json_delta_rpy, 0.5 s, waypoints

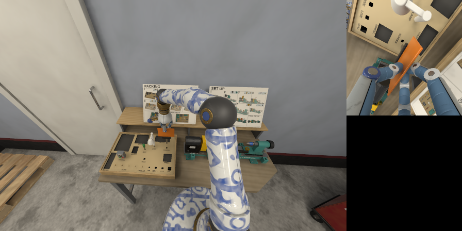R 516 240 244, 0 -1 -100, 100 0 0, 0, tips 0 -10 145, 4 4 145, -5 4 145. Base. Head 4 42. Camera 24 157 811, 74 5 -67, 7 -100 0

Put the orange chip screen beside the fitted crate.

{"arm": {"position": {"x": -5.0, "y": 2.6, "z": -59.9}, "rotation": {"roll": 0.5, "pitch": -1.0, "yaw": 0.3}, "grip": 0.28, "thumb": {"thumb_x": 0.0, "thumb_y": 28.6, "thumb_z": -20.9}, "index": {"index_x": -32.4, "index_y": -19.9, "index_z": -34.3}, "middle": {"middle_x": 32.8, "middle_y": -19.7, "middle_z": -33.3}}, "base": {"forward": 0.1, "left": -0.1, "turn_left": 0.0}}
